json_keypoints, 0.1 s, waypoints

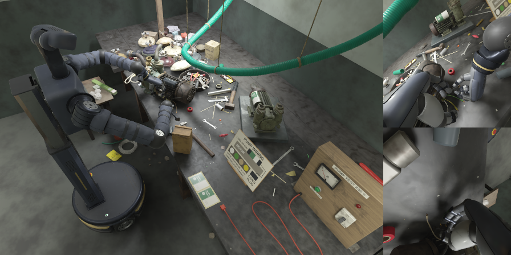R 596 -15 812, 78 53 -33, -55 35 -75, 9, tips 15 36 124, 23 60 125, 6 60 125, -10 41 57, -22 41 52. L 529 33 917, -5 -13 -99, -91 41 -1, 36, tips 15 -21 124, 23 -72 125, 6 -72 126, -10 -40 66, -21 -39 60. Base. Camera 33 -1117 1932, 37 57 -73, 83 -55 0
{"right": {"points": [501.8, -78.2, 851.0, 603.6, -19.7, 822.6, 587.7, -9.5, 801.0], "thumb": [14.9, 36.0, 124.0], "index": [23.1, 59.8, 125.1], "middle": [5.7, 59.5, 124.7], "ring": [-9.7, 41.5, 56.7], "little": [-21.7, 40.8, 51.8]}, "left": {"points": [534.7, 48.4, 1035.7, 503.2, 44.3, 916.7, 554.3, 21.2, 917.1], "thumb": [15.1, -21.2, 124.4], "index": [23.3, -72.4, 125.1], "middle": [5.9, -71.9, 125.6], "ring": [-9.7, -40.4, 66.0], "little": [-21.4, -38.9, 59.9]}, "base": [0.0, 0.0, 0.000]}

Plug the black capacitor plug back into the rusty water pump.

{"right": {"points": [493.8, -79.4, 848.3, 596.1, -22.3, 820.1, 586.1, -15.9, 804.1], "thumb": [17.5, 57.0, 115.9], "index": [21.6, 49.3, 121.5], "middle": [5.4, 50.5, 120.2], "ring": [-9.8, 41.6, 56.3], "little": [-21.4, 40.9, 51.8]}, "left": {"points": [535.2, 47.8, 1035.8, 503.5, 44.1, 916.8, 554.0, 21.0, 917.0], "thumb": [15.4, -21.4, 124.2], "index": [23.3, -72.6, 125.1], "middle": [5.9, -72.1, 125.7], "ring": [-9.8, -40.5, 65.2], "little": [-21.3, -38.9, 60.0]}, "base": [0.0, 0.0, -0.001]}
